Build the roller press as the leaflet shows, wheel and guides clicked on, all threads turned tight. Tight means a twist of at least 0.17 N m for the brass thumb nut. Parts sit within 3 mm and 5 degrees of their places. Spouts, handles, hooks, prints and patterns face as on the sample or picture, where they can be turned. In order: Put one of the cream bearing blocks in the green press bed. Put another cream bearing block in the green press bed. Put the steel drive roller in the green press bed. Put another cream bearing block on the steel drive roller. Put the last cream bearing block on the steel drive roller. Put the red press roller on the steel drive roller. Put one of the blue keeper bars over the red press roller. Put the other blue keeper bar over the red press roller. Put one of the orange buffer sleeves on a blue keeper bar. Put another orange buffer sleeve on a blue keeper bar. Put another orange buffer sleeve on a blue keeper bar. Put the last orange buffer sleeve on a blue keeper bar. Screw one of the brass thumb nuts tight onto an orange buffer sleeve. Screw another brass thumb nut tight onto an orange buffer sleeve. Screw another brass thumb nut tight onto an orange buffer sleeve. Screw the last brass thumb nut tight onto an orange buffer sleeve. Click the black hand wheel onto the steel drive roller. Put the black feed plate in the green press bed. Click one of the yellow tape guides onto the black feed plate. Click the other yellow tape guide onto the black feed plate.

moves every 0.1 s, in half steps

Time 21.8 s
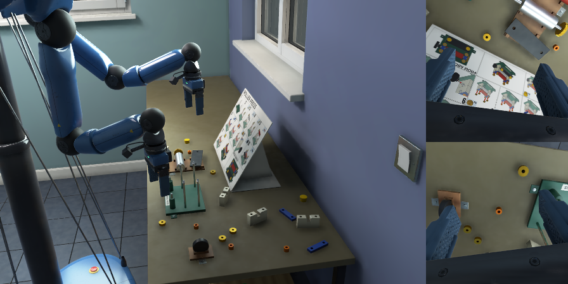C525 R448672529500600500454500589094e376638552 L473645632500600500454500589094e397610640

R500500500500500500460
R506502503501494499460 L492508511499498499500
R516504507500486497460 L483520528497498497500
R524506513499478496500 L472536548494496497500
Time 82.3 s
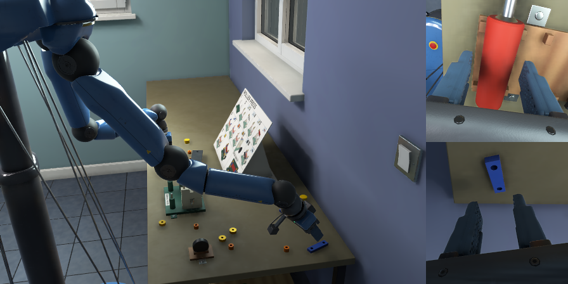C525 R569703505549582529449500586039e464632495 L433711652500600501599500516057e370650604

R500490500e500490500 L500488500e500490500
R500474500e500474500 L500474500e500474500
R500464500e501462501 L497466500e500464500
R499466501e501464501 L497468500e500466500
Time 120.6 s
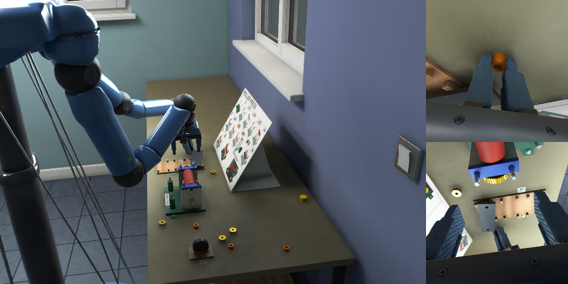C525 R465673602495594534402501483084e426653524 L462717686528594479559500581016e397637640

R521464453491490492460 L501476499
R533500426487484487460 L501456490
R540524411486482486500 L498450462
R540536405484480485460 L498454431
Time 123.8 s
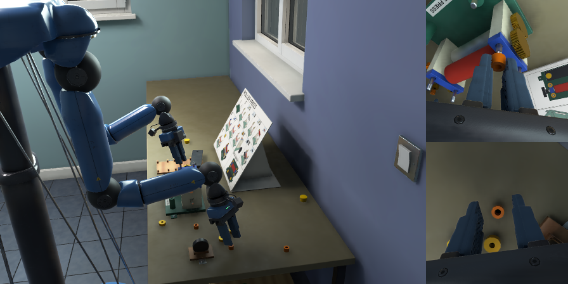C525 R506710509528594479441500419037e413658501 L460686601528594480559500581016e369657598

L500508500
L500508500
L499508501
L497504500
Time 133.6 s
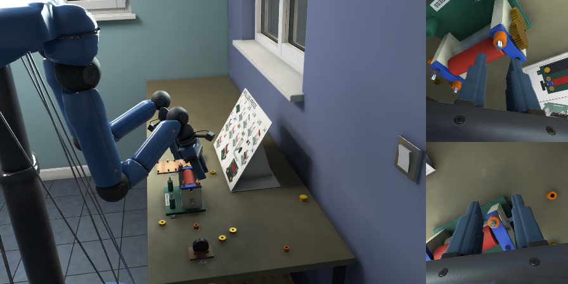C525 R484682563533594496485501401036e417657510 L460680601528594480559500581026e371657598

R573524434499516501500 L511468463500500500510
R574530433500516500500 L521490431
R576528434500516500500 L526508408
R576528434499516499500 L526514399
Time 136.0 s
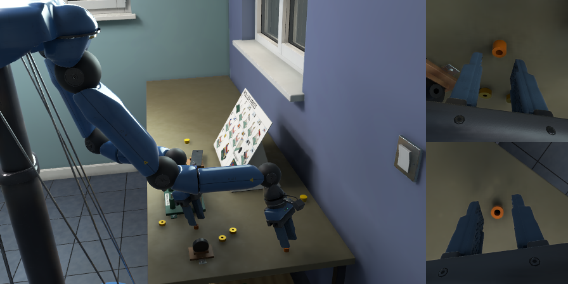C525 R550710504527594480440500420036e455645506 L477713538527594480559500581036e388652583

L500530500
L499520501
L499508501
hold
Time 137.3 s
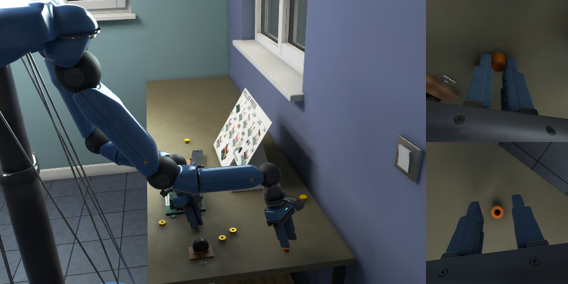C525 R550710504527594480441500420036e455645506 L477717538528594480559500581016e388652582

L493448513
L486438531
L482434547
L476432558
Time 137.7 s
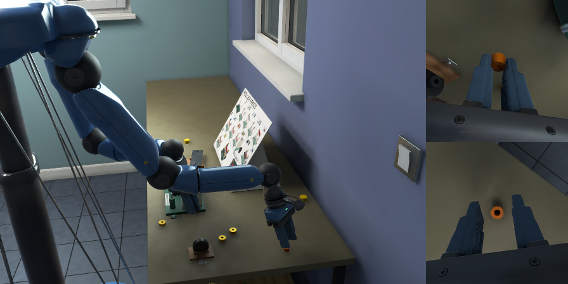C525 R550710504527594480441500420036e455645506 L474703544528594480559500581016e384654586

L474432564
L475434565
L475436562
L475438560
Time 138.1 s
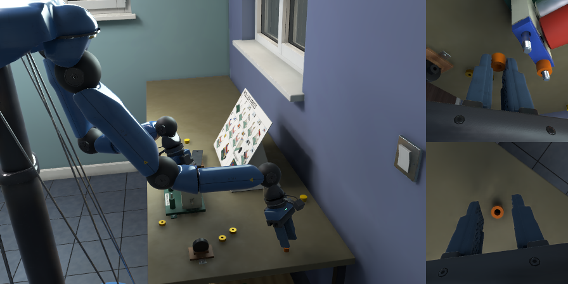C525 R550710504527594480441500420036e455645506 L469690556528594480559500581016e378656590

L481458548
L489490531
L494508517
hold
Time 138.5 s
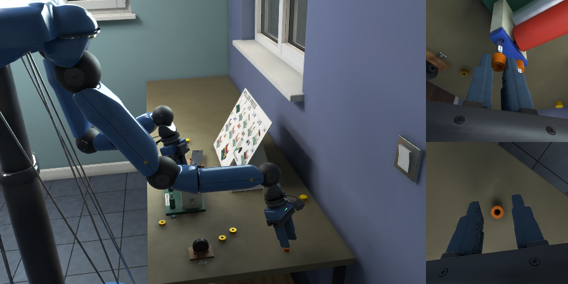C525 R550710504527594480441500420036e455645506 L465684566528594480559500581016e376656592

L500500500
hold
hold
L500500500
L500502500
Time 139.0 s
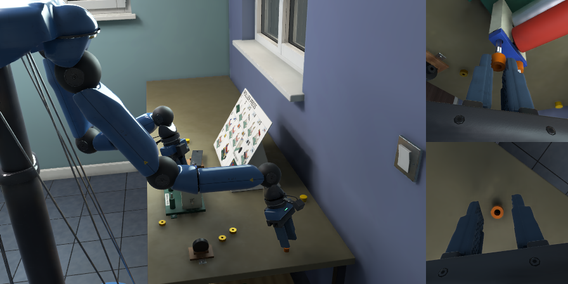C525 R550710504527594480441500420036e455645506 L465684566528594480559499581016e376656592

L501506499497500500500
L499510499
L500510500
L500510500
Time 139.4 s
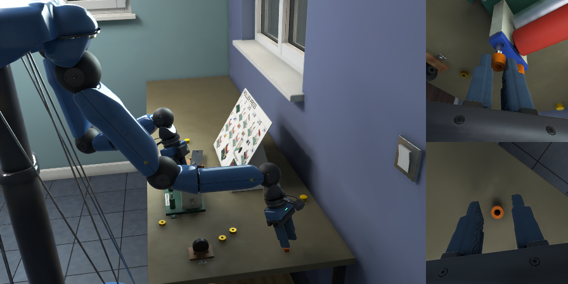C525 R550710504527594480441500420036e455645506 L465686566528594479559501581016e375657593

L500510500
L500510500
L499508499
L497504500
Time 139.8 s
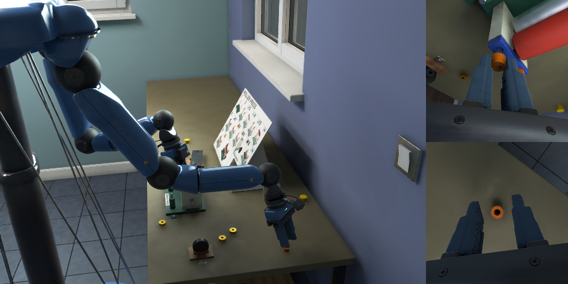C525 R550710504527594480441500420036e455645506 L466688566528594479559500581016e374657593

hold
L500502497
L503500497
L504500501
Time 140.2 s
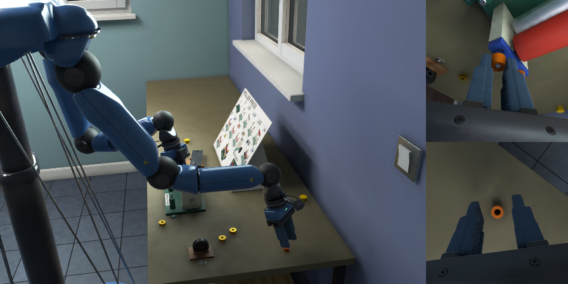C525 R550710504527594480441500420036e455645506 L465688566528594480559500581016e374657593

hold
R500500500 L500500503
L500502503
L500506500
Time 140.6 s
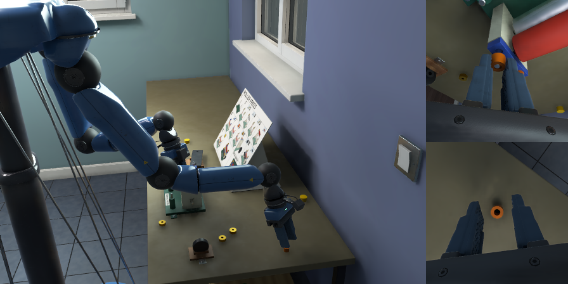C525 R550710504527594480440500420036e455645506 L466689566528594479559501581016e374657593

L500508500
L500508500
L500508500
L500508500
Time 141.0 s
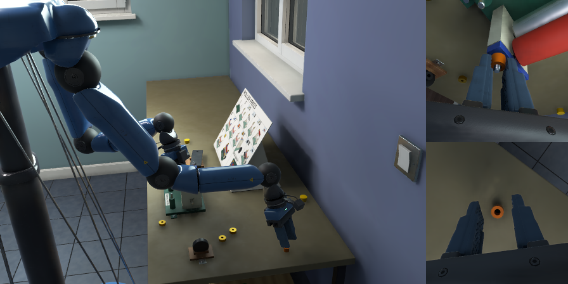C525 R550710504527594480441500420036e455645506 L466691566528594479559501581016e374657593

hold
L500502500
hold
L500500500
hold
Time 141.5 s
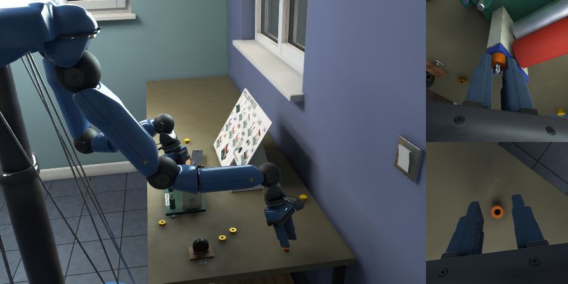C525 R550710504527594480441500420036e455645506 L466691566528594479559500581016e373657593

R500508503 L500500500500500500510
R500522506
R500530506
R500530503
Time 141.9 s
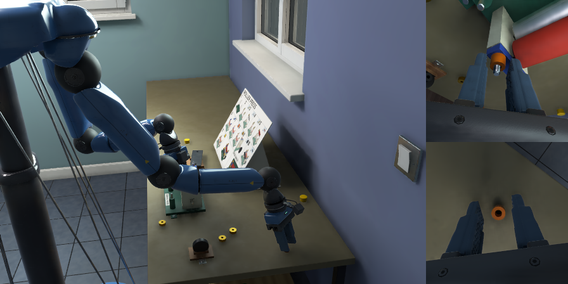C525 R550715505527594480440500420036e456645507 L466691566528594479559500581026e373657593

R499522501
hold
R500500500
R500500500500498500476
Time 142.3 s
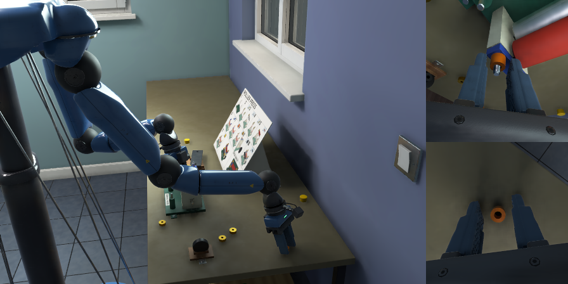C525 R550718505527594480441500420036e457644507 L466691566528594479559500581026e373657593

hold
R500498500
hold
hold
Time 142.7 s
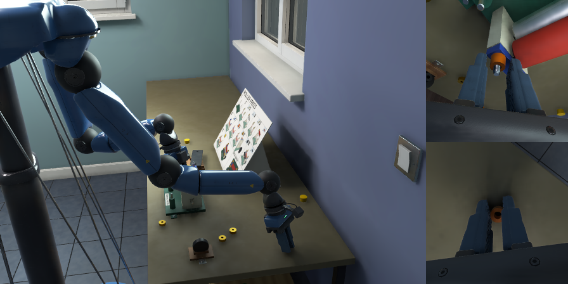C525 R550717505527594480441500419017e457644507 L466691566528594479559501581026e373657593

hold
L500494500
R500500500500500500494 L500472500
L500450503500500500517
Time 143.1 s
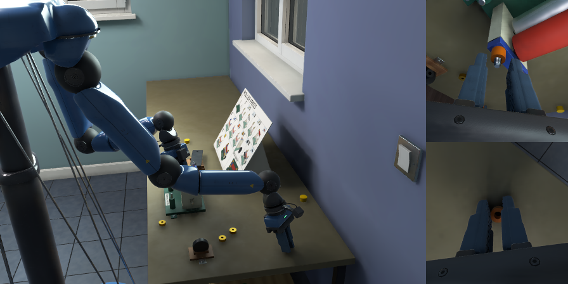C525 R550717505527594480441500419016e457644507 L466687566528594479559500581026e374657593

L502448524500492503500
L503456551499482507500
L503476576497474511500
R499496501 L503498593497470514500
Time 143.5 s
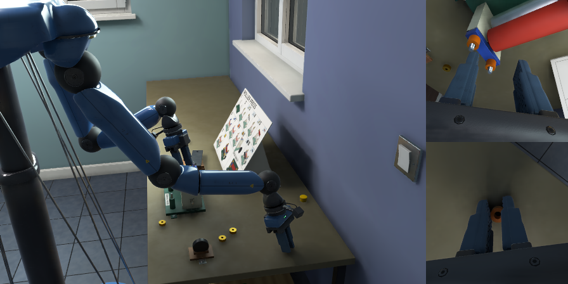C525 R550717505527594480441500419016e457644507 L466680579525595482545505589043e378656594

R497476503 L505508600497466514500
R494454509 L506508602497466514500
R475454531500496500500 L505508600500466514500
R454464555500492500500 L504508599500464514500
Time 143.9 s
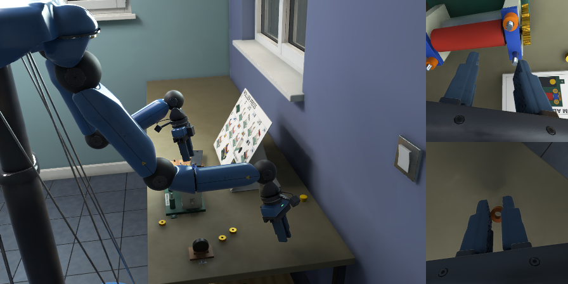C525 R546709510528594481443500418016e453647507 L468682601519597486520510597043e383655599

R442472570500490500500 L505508600500464511500
R437474578501488501500 L506506602500466511500
R435476580500488503500 L505506600502466513500
R437478581500488503500 L505506600503464511500
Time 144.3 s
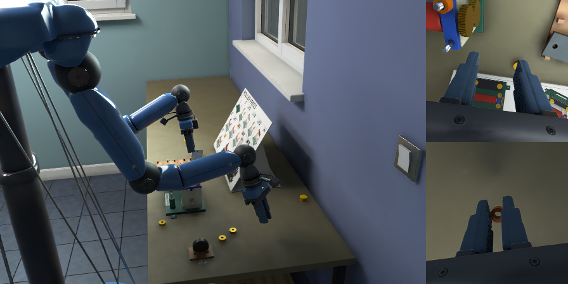C525 R533703527529594483451500413016e441652511 L469683624513599490492511599043e389652605

R437478581501486501500 L505506600504464510500
R437478578500486500500 L505506600504466510500
R437476578500488500500 L504506599504466510500
R437476581501488501500 L504506599504464510500
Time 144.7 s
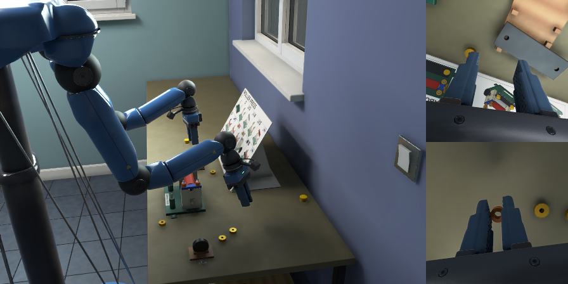C525 R520698543531594486458500409016e433654513 L470685644507600494468508594043e396648614

R437476581501488501500 L506506599504464510500
R437478578501488501500 L506510599506466508500
R437478578500488500500 L505526586504470507500
R437476581500488500500 L503542568504474504500
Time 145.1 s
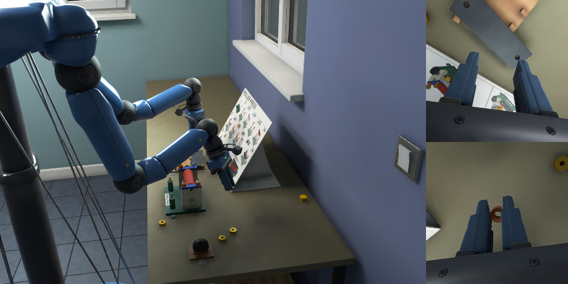C525 R505693563532594489468500405016e428655516 L472690667501600498442502581043e404641624

R437476581501488501500 L502546538504486501500
R438474580501488501500 L500540511503496500500
R437476578500486500500 L501524499
R437476578500486500500
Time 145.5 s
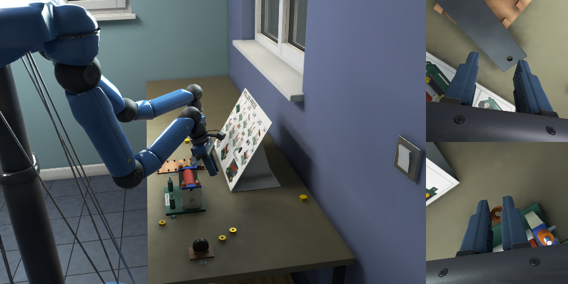C525 R492688579533594492477500403016e426654522 L472697670500600500439500579043e405640626

R437476578500488500500
R437476578500488500500 L499500499
R441476577500488500500
R445482570500490500500
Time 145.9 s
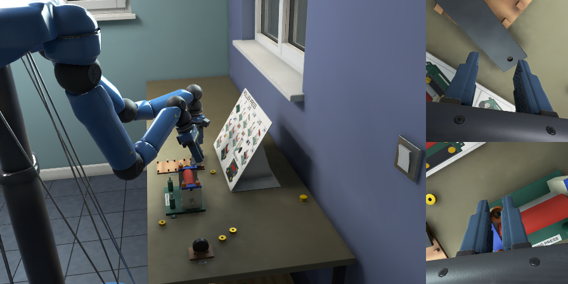C525 R479682596534594495486500401016e425651531 L472697670500600500439500579043e405640626

R462500547501494501500
R480516523501496501500
R493516507
R499506501
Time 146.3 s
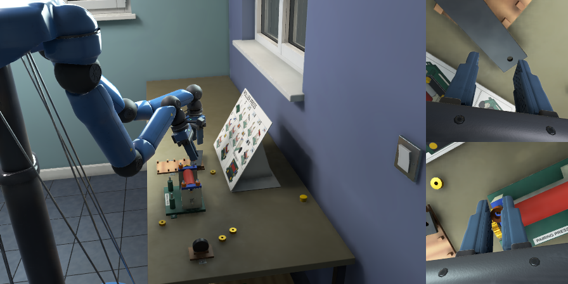C525 R473684603534594496489500401016e423650534 L472697670501600500439500579043e405640626

hold
hold
hold
R500502500
R500504500
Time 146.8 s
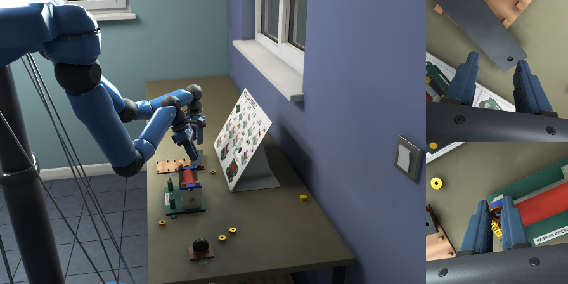C525 R473684603534594497489500401016e424650534 L472697670501600500439500579043e405640626

R499508499
R499510499
R500510500
R500510500
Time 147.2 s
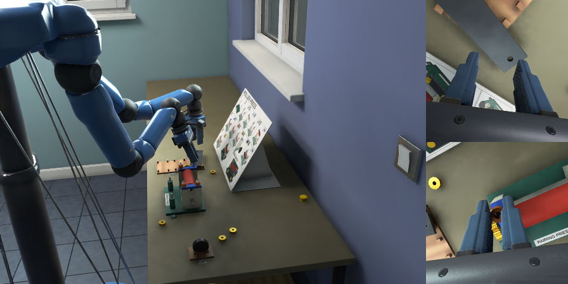C525 R473686603534594497489500401016e423650534 L472697670501600500439500579043e405640626

R500510500
R500510500
R499506499
R497502497
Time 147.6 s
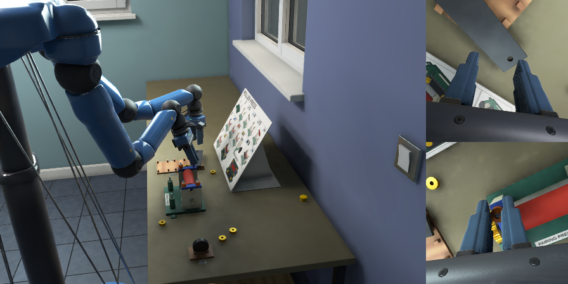C525 R473689603534594496489500401016e423651533 L472697670501600500439500579043e405640626

hold
R501498499
R504500499
R504500501
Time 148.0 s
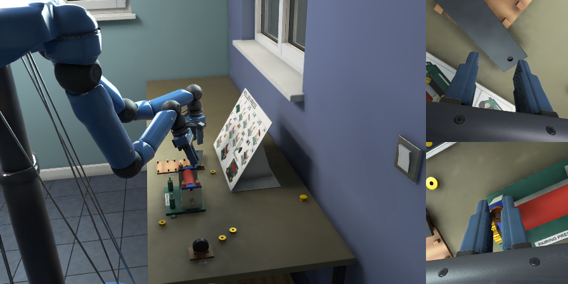C525 R473689603534594497489500401016e423651533 L472697670501600500439500579043e405640626

R500500503
hold
R500504500
R499506499
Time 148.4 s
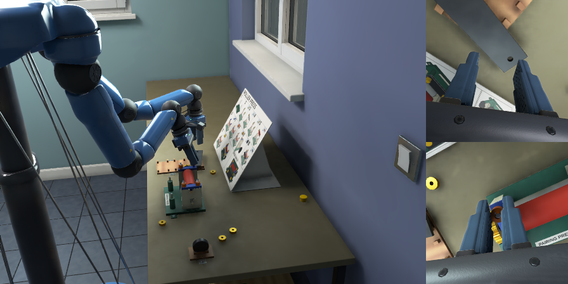C525 R473689603534594496489500401016e423651534 L472697670501600500439500579043e405640626

R499508499
R500508500
R500508500
R500506500
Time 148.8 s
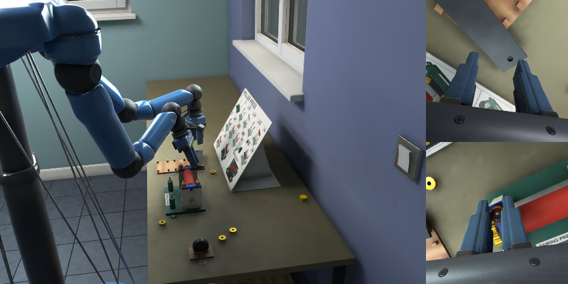C525 R473691603534594496489500401016e423651533 L472697670501600500439500579043e405640626

hold
hold
R500500500500500500510
hold
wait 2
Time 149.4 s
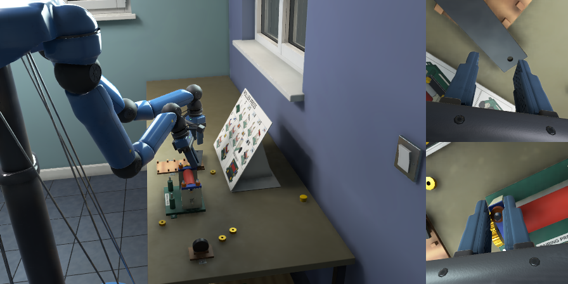C525 R473691603534594496489500401019e423651533 L472697670501600500439500579043e405640626

hold
hold
L501500496
L511506477500506500500
R499496499 L524512456500512500500
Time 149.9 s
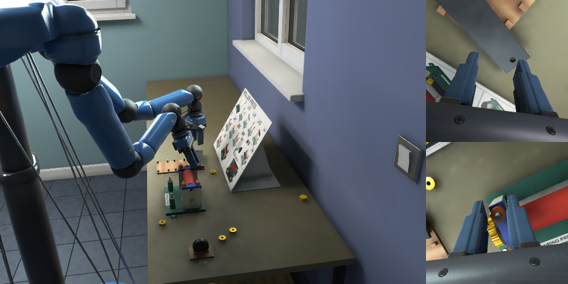C525 R473691604534594496489500401026e423651533 L473697668501600500440500580043e405640625

R499476499 L533520435500516500500
R501454496500500500517 L540524419500518500500
R508446480 L542526412499520501500
R512454459500502503500 L543526413500522500500
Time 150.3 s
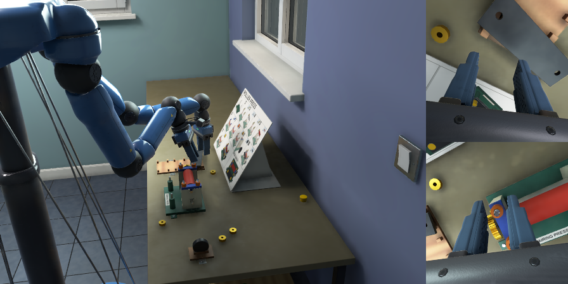C525 R474683602534594497489500401026e424651533 L481703651500600500452500588043e408640618

R519478432501504507500 L542526418500520500500
R528500412501504510500 L538526425500518500500
R529510405501504510500 L527528450500512500500
R529512405501504507500 L513530476499506499500
